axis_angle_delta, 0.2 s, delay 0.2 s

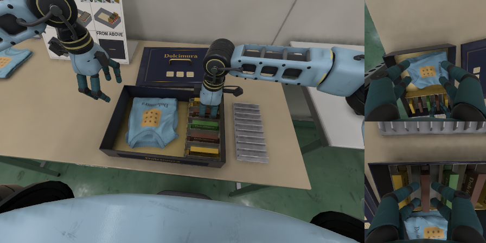R 439 -50 71, 0 0 -100, -100 1 0, 21, tips 18 -19 131, 19 19 131, -19 19 131, -19 -19 131. L 410 261 191, 2 0 -100, 99 -16 2, 58, tips 18 38 131, 19 -37 131, -19 -37 131, -19 37 131. Base. Head 6 60. Camera 120 8 536, 49 5 -87, 10 -100 0

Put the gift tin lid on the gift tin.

right position: -0.1 0.0 1.4; gripper: 2.3; thumb: 0.0 -0.1 0.0; index: 0.0 0.1 0.0; middle: 0.0 0.1 0.0; ring: 0.0 -0.1 0.0
left position: 2.6 -1.4 0.0; rotation: 0.08 -0.87 0.48 2.6; gripper: 5.1; thumb: 0.0 -0.2 0.0; index: 0.0 0.1 0.0; middle: 0.0 0.2 0.0; ring: 0.0 -0.1 0.0
base: 0.0 0.0 0.0
